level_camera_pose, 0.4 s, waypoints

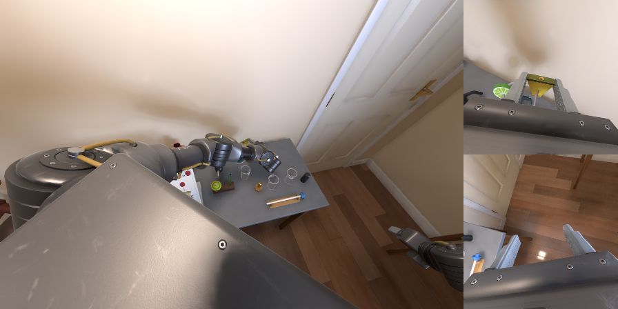R 590 589 64, 42 84 34, 63 0 -77, 81. L 79 669 562, -51 24 83, 85 -1 52, 49. Base. Head 32 54. Camera 817, 0 81 58, 100 0 0
R648647266542584534563500423081 L520667390449524583585499552049 B500500500 E500500

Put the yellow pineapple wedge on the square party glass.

L521670390448522583585500553048
